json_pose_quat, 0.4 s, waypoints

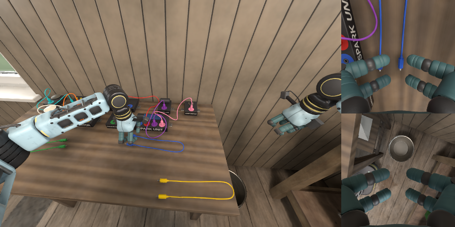R 489 -379 146, 17 6 -98, 34 -94 0, 22, tips 19 -19 109, 19 19 109, -19 19 109, -19 -19 109. L 473 200 60, 2 -6 -100, -100 3 -2, 22, tips 19 19 109, 19 -19 109, -19 -19 109, -19 19 109. Base. Camera 137 5 527, 73 6 -68, 8 -100 0
{"right": {"position": [0.489, -0.379, 0.146], "rotation": [0.017, -0.981, -0.172, -0.088], "gripper": 0.022, "thumb": [0.019, -0.019, 0.109], "index": [0.019, 0.019, 0.109], "middle": [-0.019, 0.019, 0.109], "ring": [-0.019, -0.019, 0.109]}, "left": {"position": [0.473, 0.200, 0.060], "rotation": [0.016, 0.697, -0.716, 0.029], "gripper": 0.022, "thumb": [0.019, 0.019, 0.109], "index": [0.019, -0.019, 0.109], "middle": [-0.019, -0.019, 0.109], "ring": [-0.019, 0.019, 0.109]}, "base": [0.000, 0.000, 0.000]}

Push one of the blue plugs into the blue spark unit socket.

{"right": {"position": [0.489, -0.379, 0.147]}, "left": {"position": [0.465, 0.199, 0.028], "rotation": [0.013, 0.673, -0.739, 0.011]}}
